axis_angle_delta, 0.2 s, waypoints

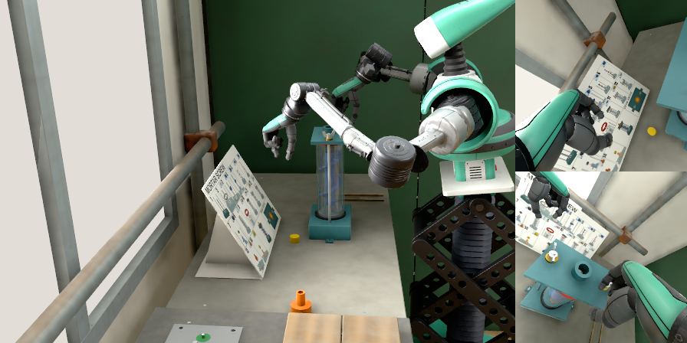R 369 -11 351, 0 0 -100, 100 -2 0, 21, tips 15 20 124, 16 69 125, 6 43 74, -10 40 66, -21 39 60. L 521 200 299, 0 0 -100, -86 51 0, 17, tips 15 -24 124, 15 -69 125, 7 -44 74, -10 -40 66, -21 -39 60. Base. Camera 166 1783 795, 25 -91 -32, -97 -25 -5

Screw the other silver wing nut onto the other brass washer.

right position: 0.6 -0.5 1.0; rotation: 0.28 -0.58 0.76 0.1; gripper: 1.7; thumb: 0.0 0.5 0.0; index: 0.0 -0.1 0.0; middle: 0.0 0.0 0.0; ring: 0.0 0.0 0.0; little: -0.1 0.0 -0.1
left position: 0.0 -0.1 0.0; thumb: 0.0 0.0 0.0; index: 0.0 0.0 0.0; middle: 0.0 0.0 0.0; ring: 0.0 0.0 0.0; little: 0.0 0.0 0.0
base: 0.0 0.0 0.0
